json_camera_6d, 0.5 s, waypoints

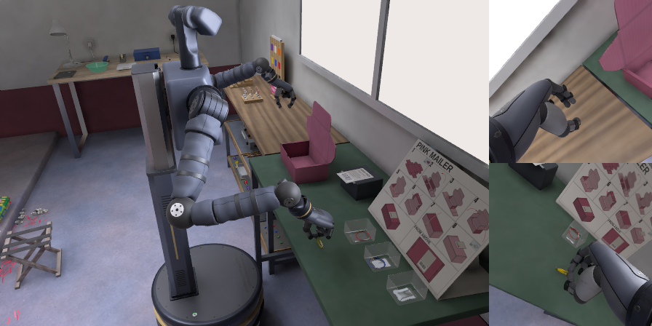R 230 236 1179, 6 88 47, 97 -15 17, 0, tips 17 39 107, 19 53 108, 6 44 67, -10 40 59, -21 40 54. L 194 -278 1818, 5 88 47, -100 8 -3, 29, tips 15 -24 124, 23 -69 125, 7 -69 125, -10 -40 66, -22 -39 59. Base. Camera 1601, -6 -88 -47
{"right": {"position": [0.230, 0.236, 1.179], "rotation": [-0.220, -0.451, 0.865, 0.974, -0.153, 0.169], "gripper": 0.000, "thumb": [0.017, 0.039, 0.107], "index": [0.019, 0.053, 0.108], "middle": [0.006, 0.044, 0.067], "ring": [-0.010, 0.040, 0.059], "little": [-0.021, 0.040, 0.054]}, "left": {"position": [0.194, -0.278, 1.818], "rotation": [0.067, 0.468, -0.881, -0.996, 0.079, -0.033], "gripper": 0.029, "thumb": [0.015, -0.024, 0.124], "index": [0.023, -0.069, 0.125], "middle": [0.007, -0.069, 0.125], "ring": [-0.010, -0.040, 0.066], "little": [-0.022, -0.039, 0.059]}, "base": [0.000, 0.000, 0.000]}

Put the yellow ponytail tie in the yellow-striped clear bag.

{"right": {"position": [0.287, 0.231, 1.096], "rotation": [-0.111, -0.466, 0.878, 0.992, -0.101, 0.072], "gripper": 0.000, "thumb": [0.018, 0.044, 0.104], "index": [0.020, 0.049, 0.106], "middle": [0.006, 0.045, 0.065], "ring": [-0.010, 0.043, 0.057], "little": [-0.021, 0.041, 0.052]}, "left": {"position": [0.194, -0.277, 1.818], "rotation": [0.067, 0.468, -0.881, -0.996, 0.078, -0.034], "gripper": 0.029, "thumb": [0.015, -0.025, 0.124], "index": [0.023, -0.068, 0.125], "middle": [0.006, -0.069, 0.125], "ring": [-0.010, -0.040, 0.066], "little": [-0.022, -0.039, 0.059]}, "base": [0.000, 0.000, 0.000]}
